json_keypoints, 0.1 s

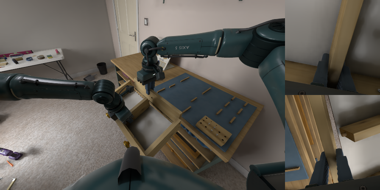R 487 -78 234, 0 -4 -100, -51 86 -4, 15. L 384 33 156, 15 -28 -95, -84 -54 3, 14. Base. Head -5 42. Camera 113 -7 550, 74 -7 -67, -9 -100 0
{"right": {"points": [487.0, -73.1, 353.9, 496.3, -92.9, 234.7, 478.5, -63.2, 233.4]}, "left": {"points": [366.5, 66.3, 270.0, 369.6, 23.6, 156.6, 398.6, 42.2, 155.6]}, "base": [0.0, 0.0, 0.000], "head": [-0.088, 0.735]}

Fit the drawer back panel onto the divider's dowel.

{"right": {"points": [484.3, -69.8, 353.9, 488.9, -84.1, 234.4, 478.5, -67.1, 233.6]}, "left": {"points": [365.7, 67.0, 272.9, 375.0, 27.7, 159.4, 392.1, 38.7, 158.9]}, "head": [-0.090, 0.735]}
